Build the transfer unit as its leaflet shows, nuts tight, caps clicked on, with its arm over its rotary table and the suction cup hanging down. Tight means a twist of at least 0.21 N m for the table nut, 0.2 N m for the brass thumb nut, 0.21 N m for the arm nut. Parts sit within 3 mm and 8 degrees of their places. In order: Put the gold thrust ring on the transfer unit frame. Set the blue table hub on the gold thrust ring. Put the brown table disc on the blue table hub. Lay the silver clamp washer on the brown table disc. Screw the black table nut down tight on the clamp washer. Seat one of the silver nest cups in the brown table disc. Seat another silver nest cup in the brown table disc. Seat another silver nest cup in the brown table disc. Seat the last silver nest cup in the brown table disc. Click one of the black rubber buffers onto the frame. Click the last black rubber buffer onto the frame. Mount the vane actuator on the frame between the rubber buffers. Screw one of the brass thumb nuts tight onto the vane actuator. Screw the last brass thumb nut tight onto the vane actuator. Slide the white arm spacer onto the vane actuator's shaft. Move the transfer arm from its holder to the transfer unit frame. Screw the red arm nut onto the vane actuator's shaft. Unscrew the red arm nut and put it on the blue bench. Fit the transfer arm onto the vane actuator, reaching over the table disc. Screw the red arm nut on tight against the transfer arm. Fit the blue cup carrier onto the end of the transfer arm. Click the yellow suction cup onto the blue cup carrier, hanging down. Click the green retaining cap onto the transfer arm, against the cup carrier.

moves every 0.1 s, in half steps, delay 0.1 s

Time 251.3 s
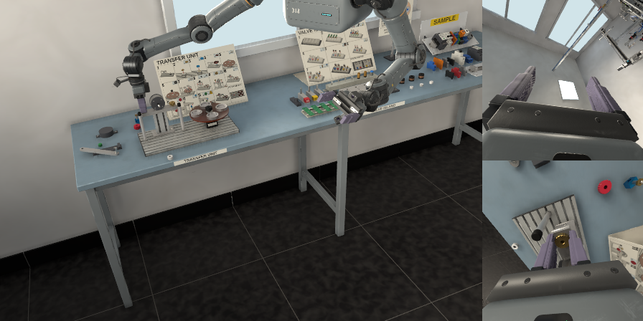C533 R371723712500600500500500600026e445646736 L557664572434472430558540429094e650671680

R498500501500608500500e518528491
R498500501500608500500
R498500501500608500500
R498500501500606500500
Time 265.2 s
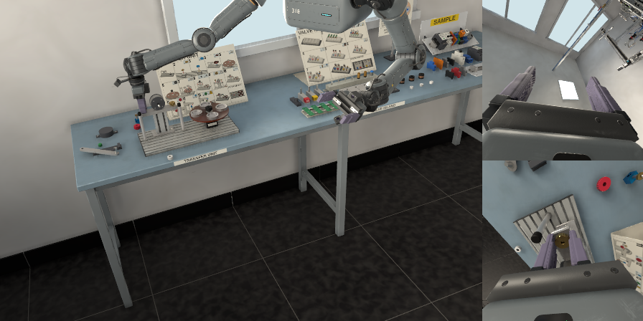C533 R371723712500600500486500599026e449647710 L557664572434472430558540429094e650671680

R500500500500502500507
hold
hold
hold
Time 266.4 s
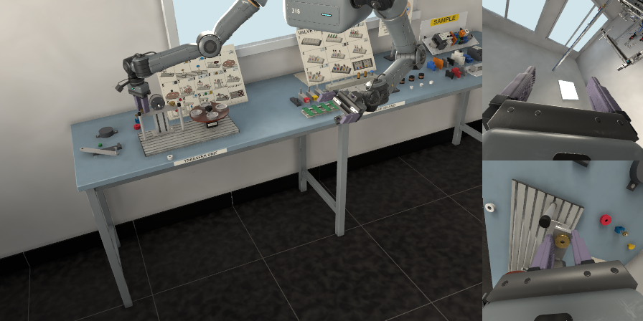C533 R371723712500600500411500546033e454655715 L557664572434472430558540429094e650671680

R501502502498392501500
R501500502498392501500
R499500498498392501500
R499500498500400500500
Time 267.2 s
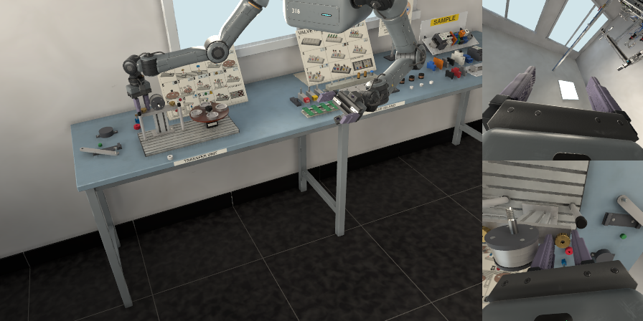C533 R371723712500600500420500441033e460662722 L557664572434472430558540429094e650671680

R500476500500500500500
R500452500
R498442501
R500444496499498498500
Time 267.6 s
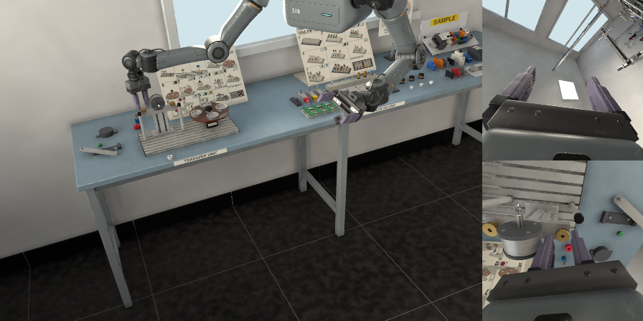C533 R371715712499600500420500440033e460663723 L557664572434472430558540429094e650671680

R502458477499490498500
R502476454500480500505
R509500437500470500500
R515520432500464500500
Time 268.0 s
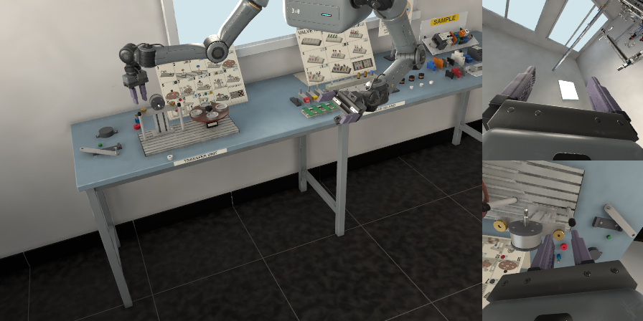C533 R372709703500600500429500429034e459662721 L557664572434472430558540429094e650671680

R525540434500464500500
R531552437500464500500
R539560443502464499500
R542562446502464499500
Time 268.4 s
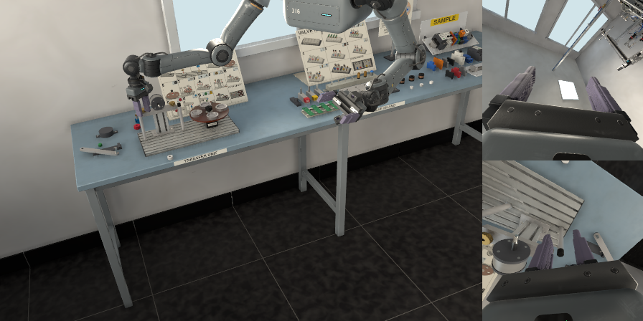C533 R378720690500600501451501413038e464665715 L557664572434472430558540429094e650671680

R544564449500462500500
R547566450498462501500
R547566452500464500500
R549566451500464500500
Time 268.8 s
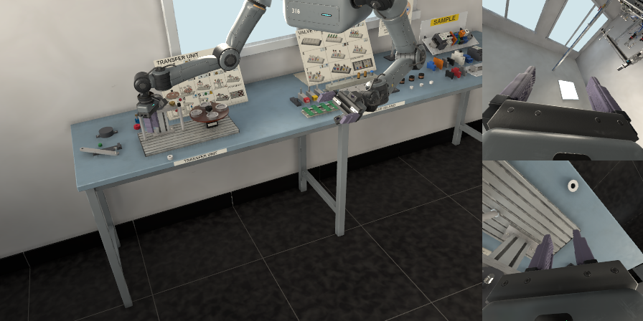C533 R388734678500600501478501402038e471669712 L557664572434472430558540429094e650671680

R547564452498464501500
R549562455497466499500
R540550464497472499500
R527536473498480501500
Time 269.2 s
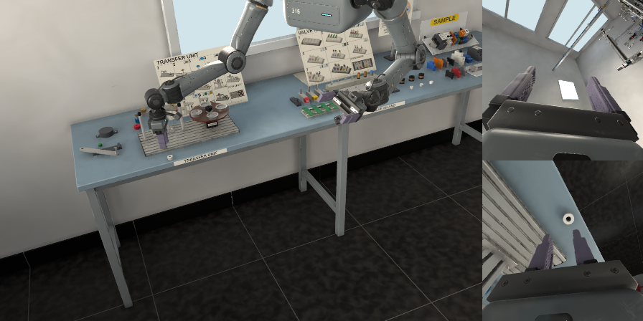C533 R399747669500600500503500400038e476671710 L557664572434472430558540429094e650671680

R517520485500488500500
R510512493500492500500
hold
hold
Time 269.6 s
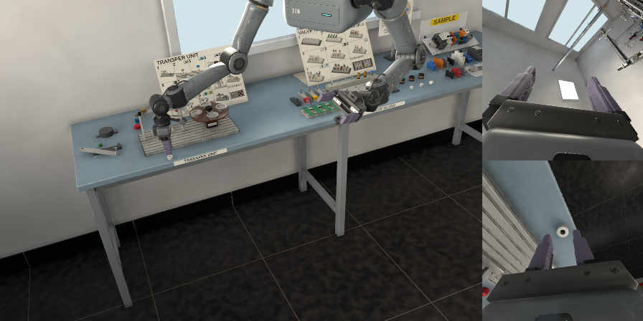C533 R401751667500600500510500400038e477672709 L557664572434472430558540429094e650671680

hold
R500512500500486500500
R502526499500474500500
R500534500500476500500
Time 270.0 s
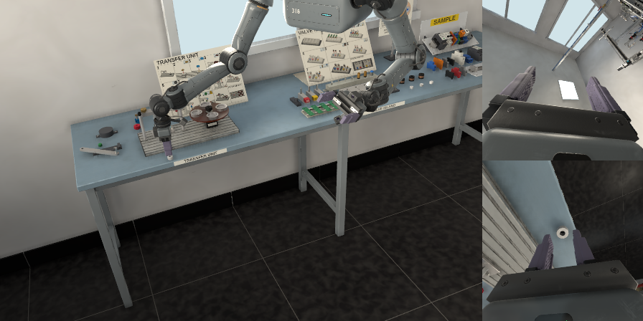C533 R401753667500600500520500402038e476671709 L557664572434472430558540429094e650671680

R499532498500484500500
R499524498
R498514501
R499506503
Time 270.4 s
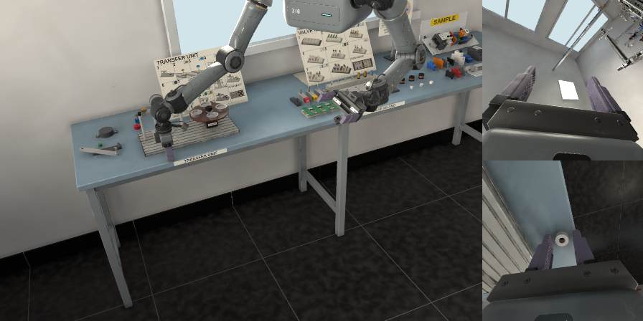C533 R401759666500600500527500404038e473669708 L557664572434472430558540429094e650671680

R500502500
hold
R500500500500500500462
R500500500
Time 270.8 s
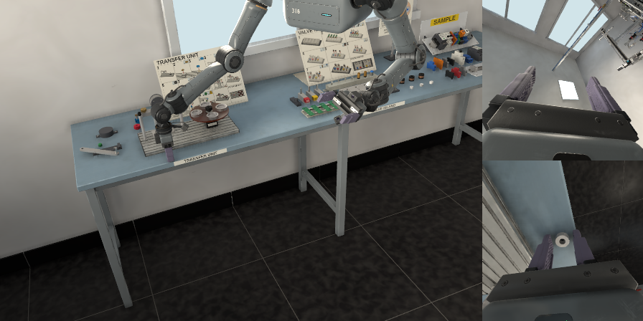C533 R401759667500600500527500404038e473669708 L557664572434472430558540429094e650671680

hold
hold
hold
hold
hold
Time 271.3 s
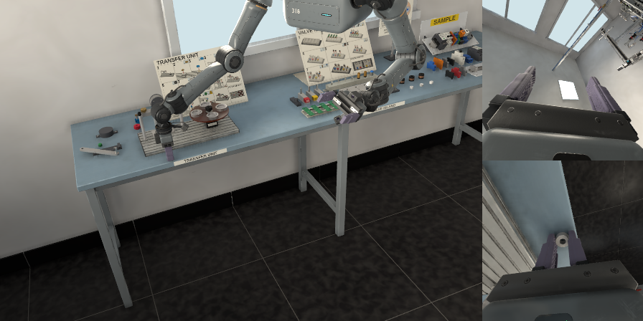C533 R401759666500600500526500404023e473669708 L557664572434472430558540429094e650671680

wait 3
R500480509503496501500
R500462518508490503500
R502460535516482505500
R504466547521476505500
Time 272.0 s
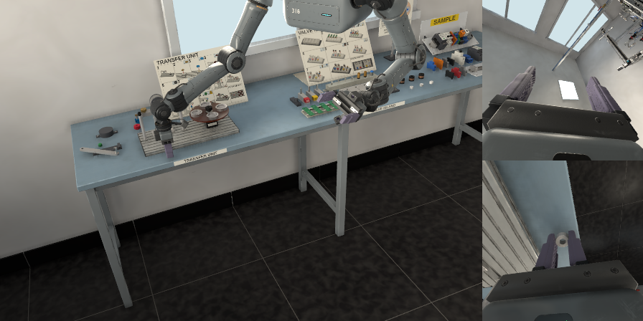C533 R401754669498600504532505405023e476672713 L557664572434472430558540429094e650671680

R504472558522472505500
R502474566521470501500
R503474572517468498500
R501478573514468497500
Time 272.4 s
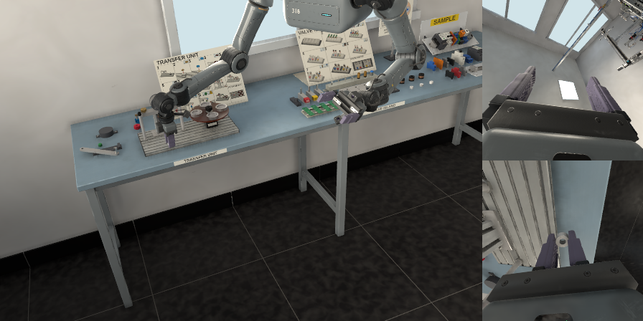C533 R402747682493598519551520416023e479676725 L557664572434472430558540429094e650671680

R500484563512474496500
R500488545507480496500
R498492528504488498500
R498498514502494499500
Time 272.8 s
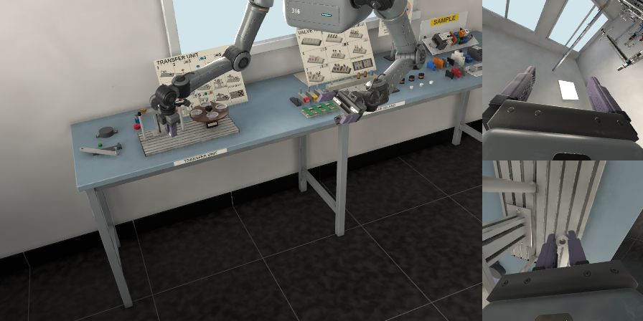C533 R402744695491597524566524429023e480677733 L557664572434472430558540429094e650671680

R500500504502498499500
hold
hold
hold
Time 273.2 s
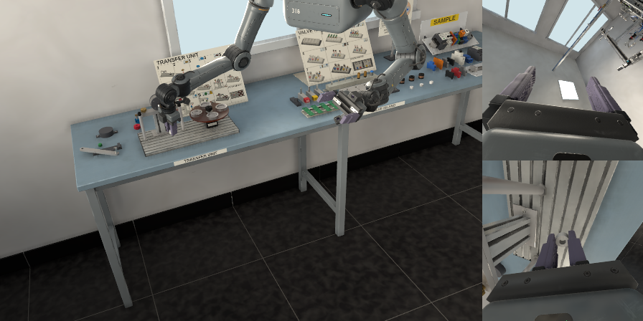C533 R402744696491596525567525430023e480677733 L557664572434472430558540429094e650671680

B502502502
B508510508
B516520517
B524531526
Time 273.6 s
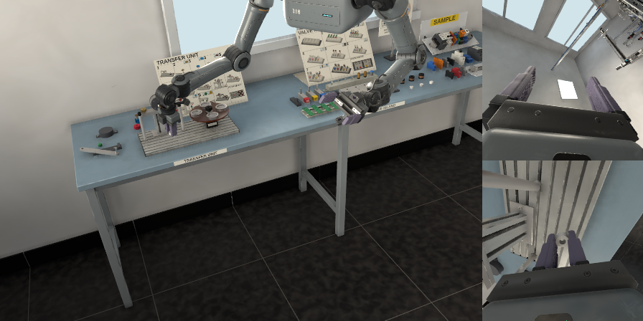C533 R403743687490596525569525432023e481677725 L561665567436472428560541431094e652671677

B530540532
B534545536
B536548539
B536548539
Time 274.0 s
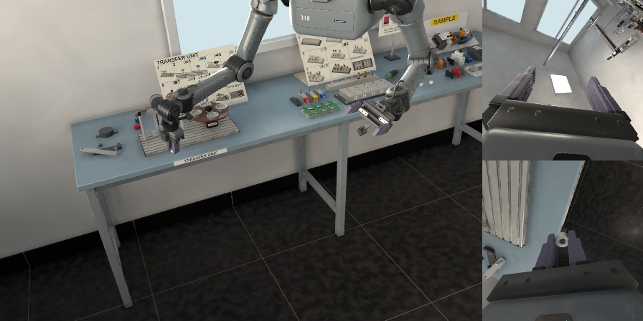C533 R412744645487596523576525439023e485677692 L582664543444472422567540438094e660671663

B534546537
B530541533
B524533528
B518523520
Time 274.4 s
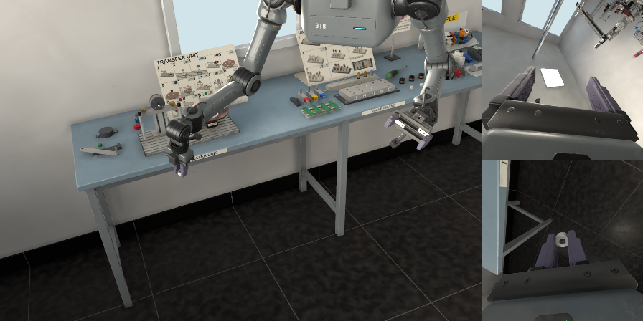C533 R425744606485596522582525448023e492677662 L605664522452472417573540445094e670671650

B510513511
hold
hold
hold
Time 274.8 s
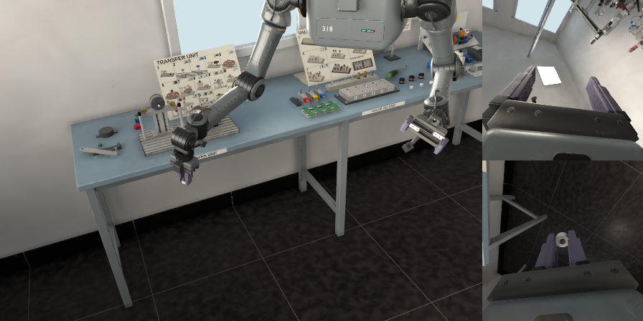C533 R427744601485596522582525449023e494677656 L609664520454472416574540446094e671671648

hold
hold
hold
hold
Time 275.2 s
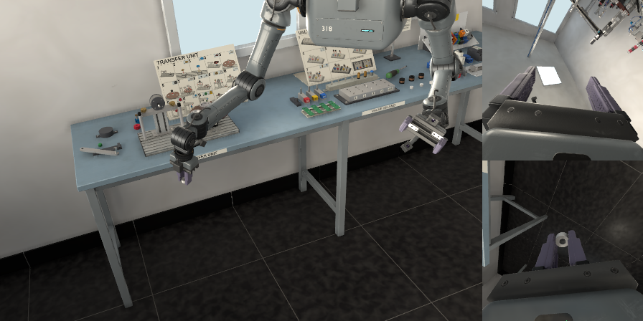C533 R427744601485596522582525449023e494677656 L609664520454472416574540446094e671671648

hold
R478502542504488496500
R457502584507476492500
R446502603508472489500
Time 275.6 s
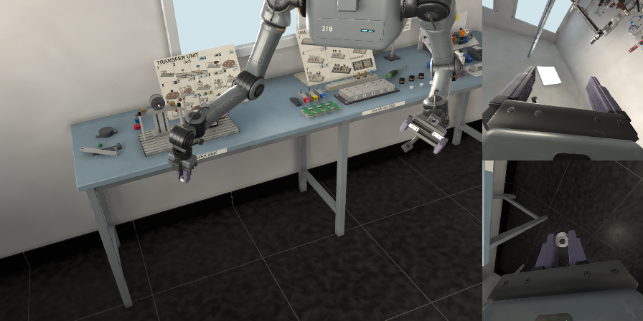C533 R422744609486596523587523457023e493677660 L609664520454472416574540446094e671671648

R448502597510472488500
R449500595512472487500
R448500597514472488500
R446504598514472488500
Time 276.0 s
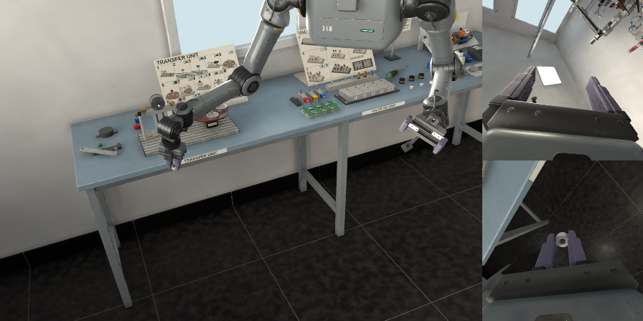C533 R411744631489595529596517479023e488674667 L609664520454472416574540446094e671671648

R444504595513472491500
R441506592516472492500
R439508593518470491500
R439508588519470493500
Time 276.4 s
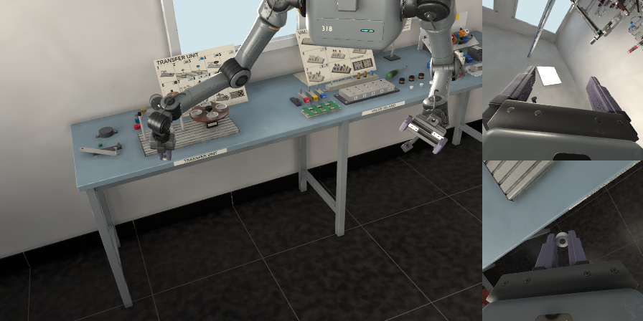C533 R398746652489592538599511503023e477667673 L609664520454472416574540446094e671671648

R442506585521472496500
R446506580524474499500
R451504576525476501500
R458498568529476504500
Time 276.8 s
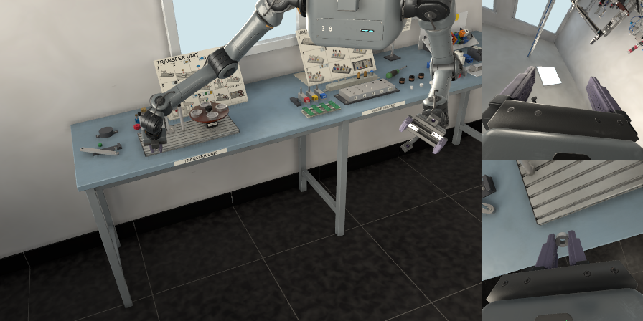C533 R386747670482584550597507524023e467658674 L609664520454472416574540446094e671671648

R466494562530478505500
R473490554530480507500
R479484548533484508500
R487480540533486508500
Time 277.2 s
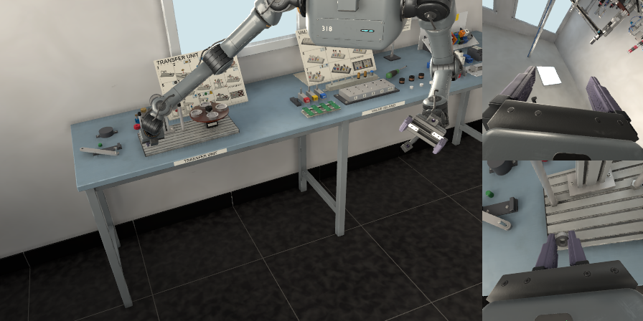C533 R380745682469569565592503540023e464655674 L609664520454472416574540446094e671671648

R495478534533488508500
R502474530535492507500
R507470528537494506500
R512464523537496506500
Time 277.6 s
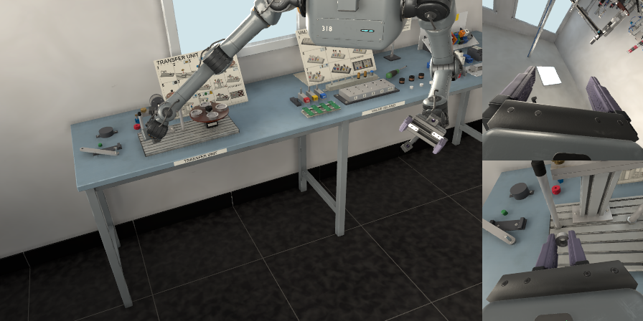C533 R379739689461549578589496546023e465655674 L609664520454472416574540446094e671671648

R515462521537498506500
R521458521538500505500
R528452520538502504500
R532444524537506502500
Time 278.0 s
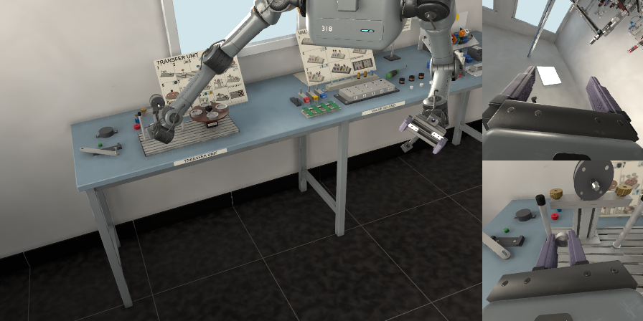C533 R384730694459524588589487545023e465655676 L609664520454472416574540446094e671671648

R536440531537508497500
R535440534534508496500
R531444536527508496500
R517466530514506497500
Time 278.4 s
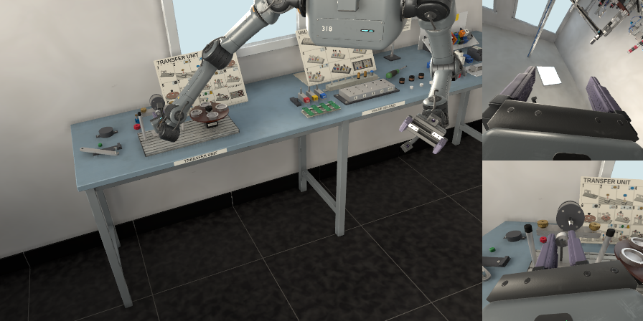C533 R391718701464502593590475536023e465653685 L609664520454472416574540446094e671671648

R502488521
hold
R498500501500500500500
R500500500
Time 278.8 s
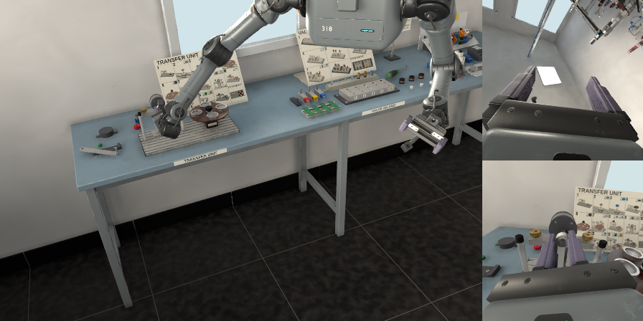C533 R392716704465500594590474534023e465652686 L609664520454472416574540446094e671671648

hold
hold
R498502505
R498502510
R498502510
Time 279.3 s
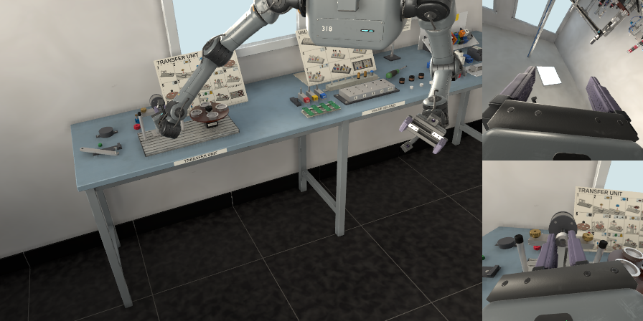C533 R391716705465500594591474534023e465652686 L609664520454472416574540446094e671671648

R496502511
R496502511
R496500511
R496500511
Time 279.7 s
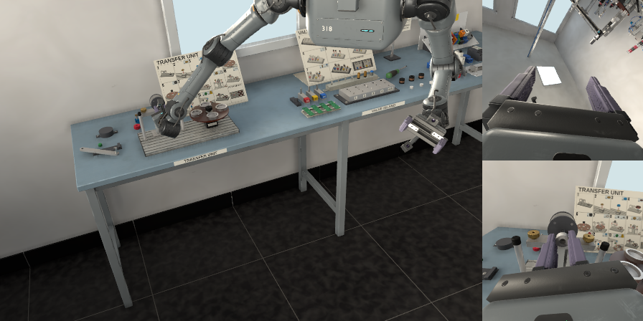C533 R391716707465500594590474534023e465652687 L609664520454472416574540446094e671671648

R496500511
R496500511
R495500512
R495500512
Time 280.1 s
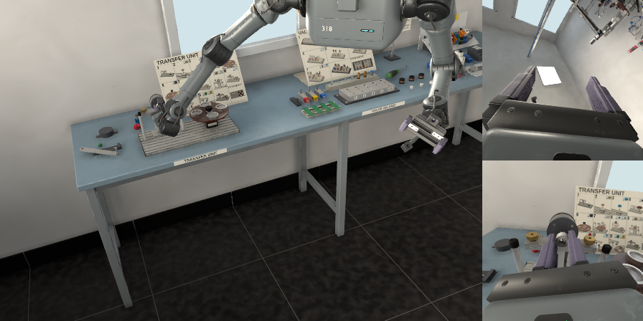C533 R390716709465500594591474534023e464652687 L609664520454472416574540446094e671671648

R496500511
R496500511
R496500511
R496500511
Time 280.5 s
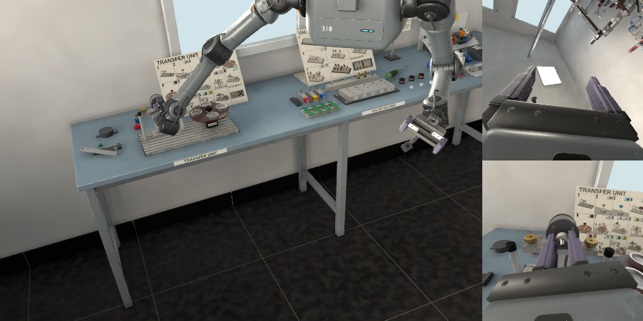C533 R389716712465500594590474534023e464651687 L609664520454472416574540446094e671671648

R496500511
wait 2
R498500501500500500510
R498500501500500500508
hold
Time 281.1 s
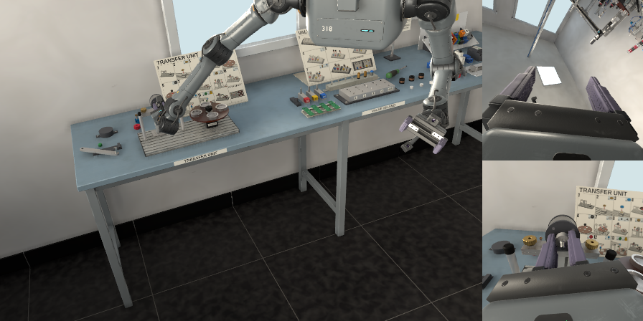C533 R388716713465500594591474534023e464651687 L609664520454472416574540446094e671671648

hold
hold
hold
hold
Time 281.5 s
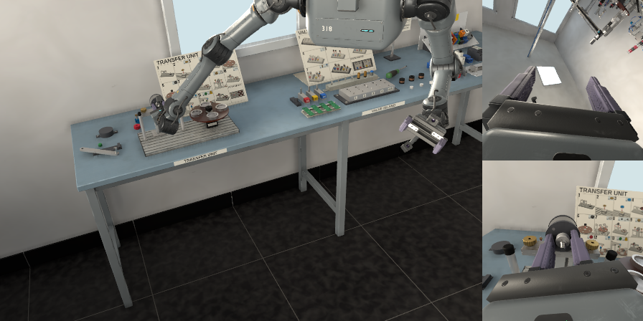C533 R388716713465500594591474534031e464651687 L609664520454472416574540446094e671671648

hold
R509500478
R516500456
R517504445496498496500
R513506445492496493507
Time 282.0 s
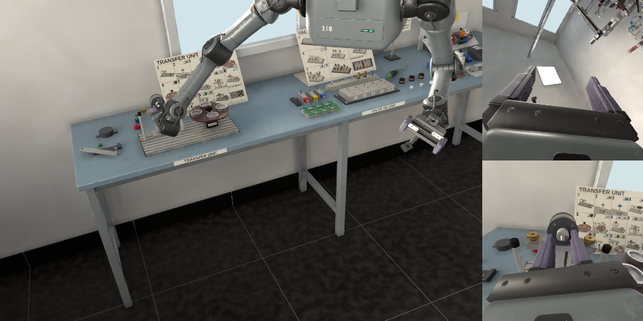C533 R391717705464502593590474535031e465652687 L609664520454472416574540446094e671671648

R509512446485492487500
R506516441479490479500
R507514438476488478500
R511510437476488478500
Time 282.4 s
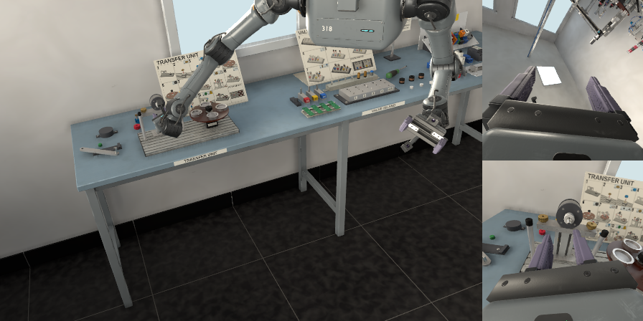C533 R393719692459520589583468546038e466652691 L609664520454472416574540446094e671671648

R513506436477490476500
R514504435476490474500
R516502434475490477500
R515502437477492476500
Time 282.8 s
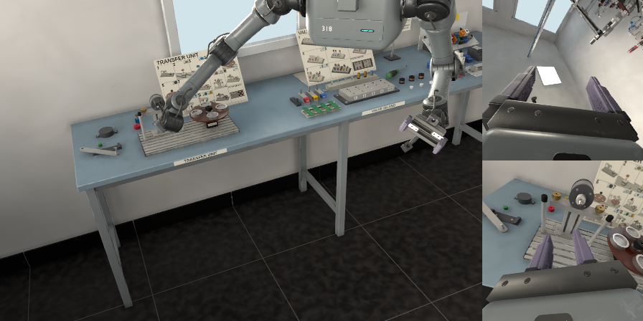C533 R396720677458544579572463558038e471656694 L609664520454472416574540446094e671671648

R514502437477492476500
R513502436477490476500
R512504438477490476500
R508504440477490476500
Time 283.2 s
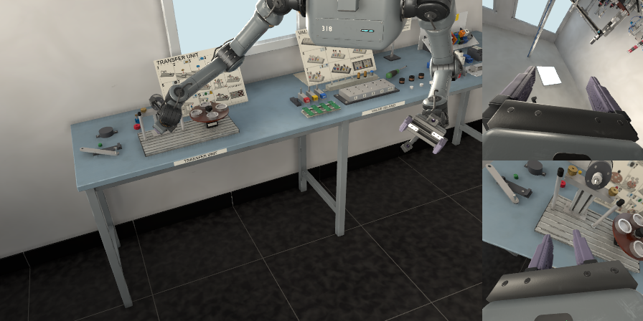C533 R399721664463564567561462570038e477663690 L609664520454472416574540446094e671671648

R506506441477490476500
R505508444478488478500
R505506460483492484500
R502502477488496490500
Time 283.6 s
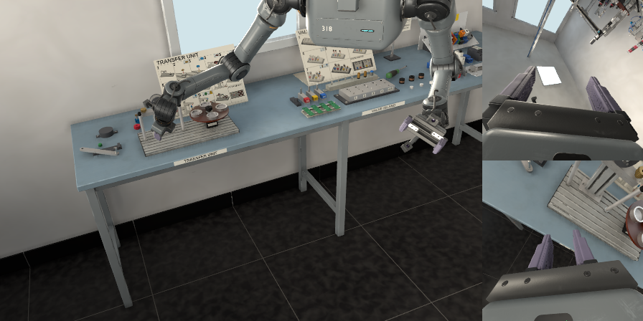C533 R400722652470579553549465580038e480668682 L609664520454472416574540446094e671671648

R500502491
R501502497
hold
hold
B500499500
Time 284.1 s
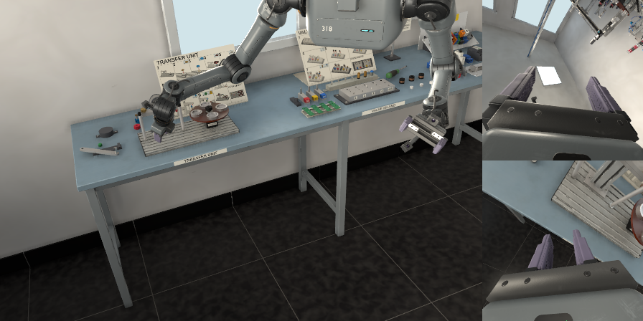C533 R400722651471581551548466581038e481669680 L609664520454472416574540446094e671671648

B498495500
B496488500
B494479500
B491470500
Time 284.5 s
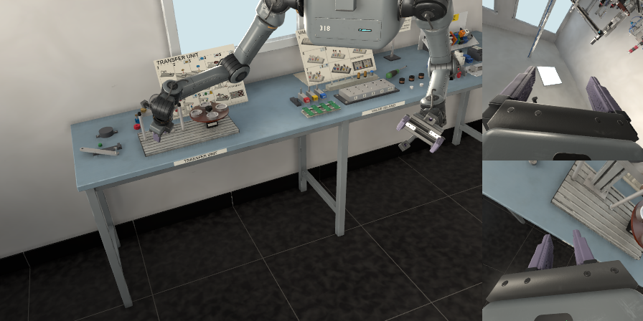C533 R397723654471581551548466581038e477669684 L605664523454472416574540446094e667671652

B489463501
B487456501
B485449501
B483444500
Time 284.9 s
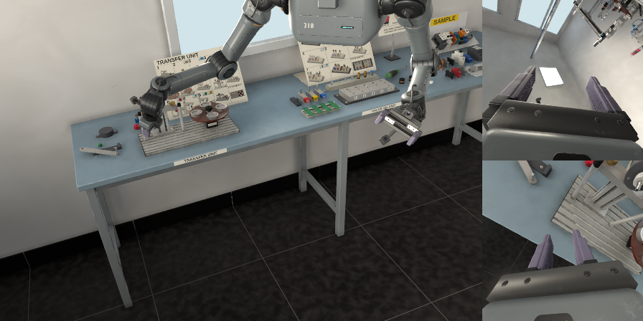C533 R382722667471581551548466581038e462669697 L591664536454472416574540446094e653671665

B482440500
B481437501
B481435501
B481434501
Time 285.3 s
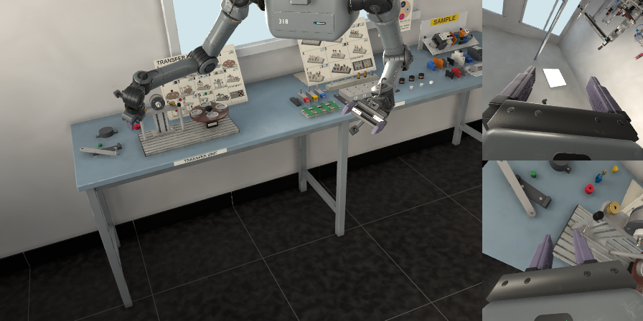C533 R360722686471581551548466581038e440669715 L569664555454472415574540447094e631671684

B480435501
B481436501
B482439500
B483443500
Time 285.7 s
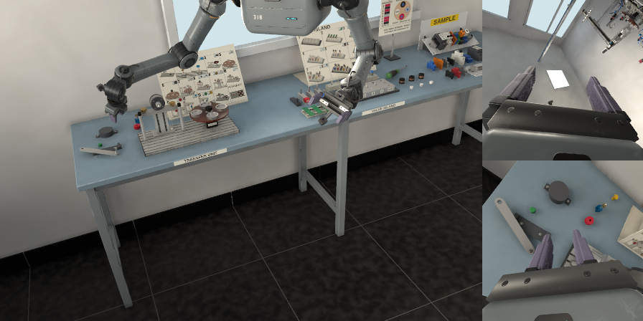C533 R338722705471581551548466581038e418669735 L547664575454472415574540447094e609671704

B484448501
B486454501
B488461501
R501500497 B491468500
